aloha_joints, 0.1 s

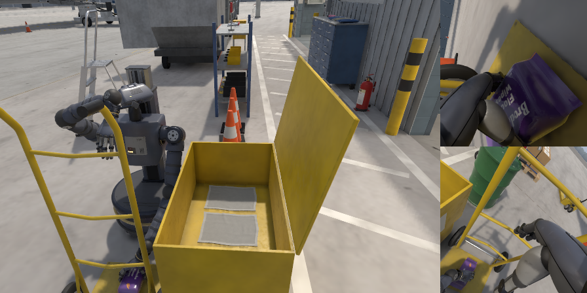R joints 128 2 -77 74 -92 103 -109, 484 75 834, 0 0 -100, 100 0 0, 96, tips 15 -12 123, 21 106 124, 4 106 125, -13 107 122, -28 104 102. L joints 26 -2 -32 33 60 -33 -110, 527 23 31, 39 7 -92, 0 100 7, 96, tips 15 19 119, 21 -114 119, 4 -107 125, -13 -109 120, -28 -105 102. Torso joints 195. Camera 1454 613 1397, -87 -8 -48, -8 100 -2
[0.461, -0.035, -0.559, 0.569, 1.046, -0.582, -1.921, 1.00, 0.015, 0.019, 0.119, 0.021, -0.114, 0.119, 0.004, -0.107, 0.125, -0.013, -0.109, 0.120, -0.028, -0.105, 0.102, 2.242, 0.042, -1.349, 1.283, -1.610, 1.791, -1.901, 1.00, 0.015, -0.012, 0.123, 0.021, 0.106, 0.124, 0.004, 0.106, 0.125, -0.013, 0.107, 0.122, -0.028, 0.104, 0.102, 0.195]

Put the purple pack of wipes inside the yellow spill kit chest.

[0.461, -0.035, -0.559, 0.568, 1.046, -0.582, -1.922, 1.00, 0.016, 0.014, 0.121, 0.021, -0.112, 0.120, 0.004, -0.106, 0.126, -0.013, -0.105, 0.121, -0.028, -0.103, 0.103, 2.242, 0.042, -1.349, 1.283, -1.610, 1.791, -1.901, 1.00, 0.015, -0.012, 0.123, 0.021, 0.106, 0.124, 0.004, 0.106, 0.125, -0.013, 0.107, 0.122, -0.028, 0.104, 0.102, 0.195]
